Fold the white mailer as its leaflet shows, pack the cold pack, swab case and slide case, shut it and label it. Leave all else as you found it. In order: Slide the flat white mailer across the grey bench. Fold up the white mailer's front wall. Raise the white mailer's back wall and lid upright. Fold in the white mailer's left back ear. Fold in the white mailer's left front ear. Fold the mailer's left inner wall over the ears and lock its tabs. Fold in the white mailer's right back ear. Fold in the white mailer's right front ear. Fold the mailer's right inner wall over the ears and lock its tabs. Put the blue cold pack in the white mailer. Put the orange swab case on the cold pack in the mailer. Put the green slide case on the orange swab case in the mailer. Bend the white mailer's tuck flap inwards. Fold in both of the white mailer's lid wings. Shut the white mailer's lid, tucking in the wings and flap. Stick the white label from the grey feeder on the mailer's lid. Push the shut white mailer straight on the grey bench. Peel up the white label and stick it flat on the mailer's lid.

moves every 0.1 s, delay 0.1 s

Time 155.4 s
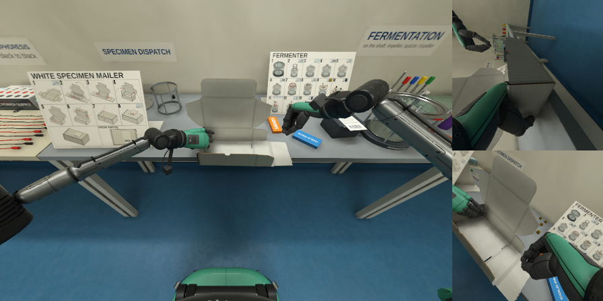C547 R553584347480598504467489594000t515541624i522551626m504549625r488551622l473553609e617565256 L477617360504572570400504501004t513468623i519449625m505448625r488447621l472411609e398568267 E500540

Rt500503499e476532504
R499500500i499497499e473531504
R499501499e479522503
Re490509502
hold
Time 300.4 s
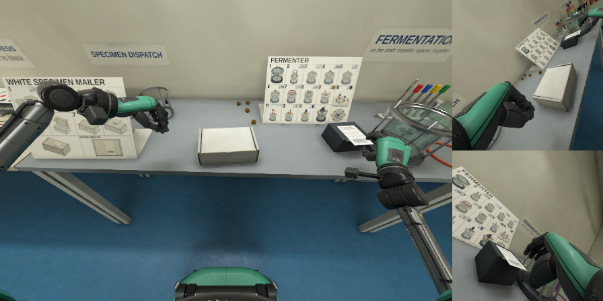C547 R624594341532558575522418553032t515523624i521570625m504570625r487571622l472573609e595597208 L453578338523596515438526426000t514458624i522449626m504447625r488449622l473447609e386569247 E500540

R506504513
R506502513
R506501513 Li500501499
R505500511
R503499507
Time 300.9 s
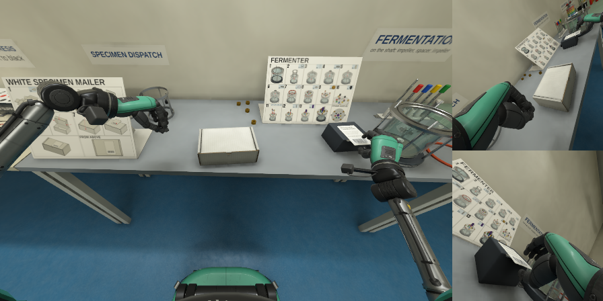C547 R628598348532558575523418553032t515523624i521570625m504570625r487571622l472573609e595598215 L453578338523596515438526426000t514459624i521450626m504447625r488449622l473447609e386569247 E500540

Lt501495499
hold
hold
R500500500t500501500i500499500m500499500r500499500l500499500
Rt500505500i500495500m500495500r500495500l500495500
Rl500495500
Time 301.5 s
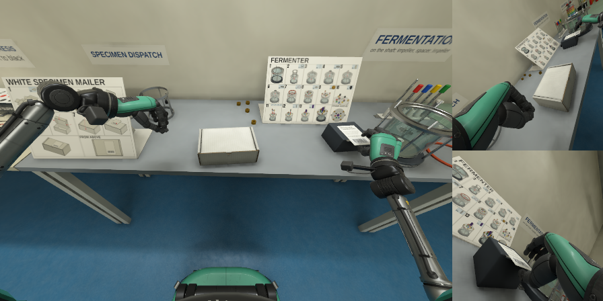C547 R629598350532558575523418553031t515524624i521569625m504570625r487570622l472572609e595598217 L453578338523596514438526426000t514459624i521451625m504447625r488449622l473447609e386569247 E500540

Rt500504500i500495500m500495500r500495500l500495500 Lt501496498i500499500
Rt500504500i500495500m500495500r500495500l500495500
Rt500504500i500495500m500495500r500495500l500495500
Rt500504500i500495500m500495500r500495500l500495500
Rt500504500i500495500m500495500r500495500l500495500
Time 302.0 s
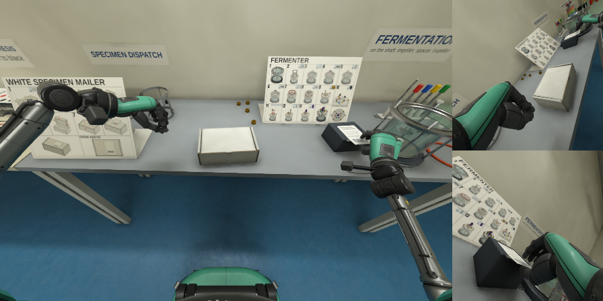C547 R629598350532558575523418553015t515531624i521561625m504561625r487562622l472563609e595598217 L453578338523596514438526426000t514460624i521451625m504447625r488449622l473447609e386569247 E500540

Rt500504500i500495500m500495500r500495500l500495500
Rt500504500i500495500m500495500r500495500l500495500
Rt500504500i500495500m500495500r500495500l500495500
Rt500504500i500495500m500495500r500495500l500495500
Rt500505500m500498500
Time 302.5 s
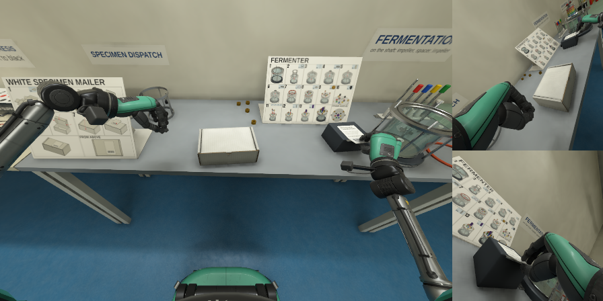C547 R629598350532558575523418553002t515536624i521553626m504554626r487554622l472555609e595598217 L453578338523596514438526426000t514460624i521451625m504447625r488449622l473447609e386569247 E500540

Rt500504499i500498499m500499499r500495500l500495500 Lt500496499
Rt501510496i500496497m500498498
Rt502515494i499494497m500497498r501497499
Rt502512495i499495498r501497498 Li501499500
hold
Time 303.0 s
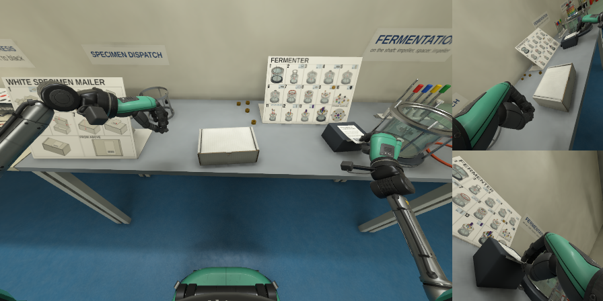C547 R629598350532558575522418553000t515539624i521551625m504553625r487550622l472550609e595598217 L453578338523596514438526426000t513460624i521451625m504447625r488449622l473447609e386569247 E500540

Rt502511496m500497499
hold
R500501500t502512496
hold
hold
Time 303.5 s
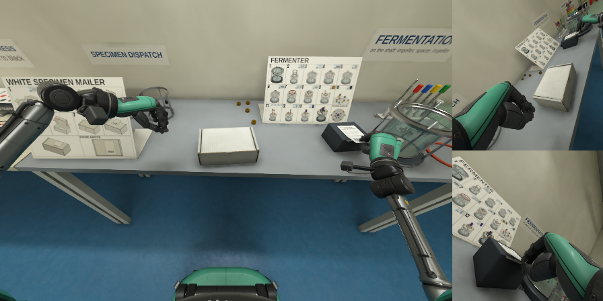C547 R629598350532558575522418553000t515538624i520551625m504553625r487550622l472550609e595598217 L453578338523596514438526426000t513460624i522451625m504447625r488449622l473447609e386569247 E500540

R500496498
R499490496e510493493
R497484493e513490490
R496481491e513489489
R496479490e514489489 Li500499500
